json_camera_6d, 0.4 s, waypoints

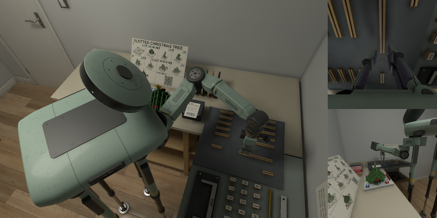R 427 204 1109, 9 63 77, -35 74 -57, 28. Base. Camera 1097, -9 -63 -77
{"arm": {"position": [0.427, 0.204, 1.109], "rotation": [0.934, 0.218, -0.283, -0.347, 0.744, -0.571], "gripper": 0.028}, "base": [0.000, 0.000, 0.000]}

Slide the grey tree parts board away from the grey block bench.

{"arm": {"position": [0.431, 0.235, 1.147], "rotation": [0.934, 0.218, -0.283, -0.347, 0.744, -0.571], "gripper": 0.028}, "base": [0.000, 0.000, 0.000]}
